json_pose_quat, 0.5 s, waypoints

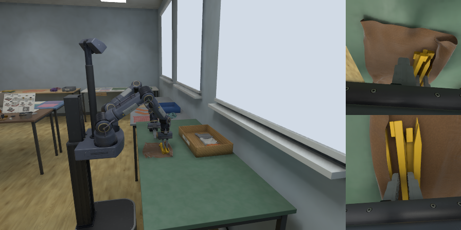R 496 -56 30, 0 0 -100, -100 -1 0, 15. L 430 66 71, 0 -39 -92, 100 1 0, 0. Base. Camera 260 -1587 688, 19 95 -25, 98 -19 0
{"right": {"position": [0.496, -0.056, 0.030], "rotation": [0.002, -0.711, 0.704, 0.001], "gripper": 0.015}, "left": {"position": [0.430, 0.066, 0.071], "rotation": [0.141, 0.688, 0.697, -0.142], "gripper": 0.000}, "base": [0.000, 0.000, 0.000]}

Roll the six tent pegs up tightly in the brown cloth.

{"right": {"position": [0.497, -0.056, 0.036], "rotation": [0.003, -0.711, 0.704, 0.001]}}
